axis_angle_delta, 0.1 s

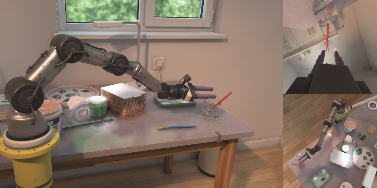R 676 -397 154, 66 -74 -8, 67 54 50, 32. Camera -459 -617 541, 83 43 -34, 47 -88 4

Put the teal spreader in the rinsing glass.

position: -1.5 2.0 0.8; rotation: 0.97 -0.16 -0.18 8.6
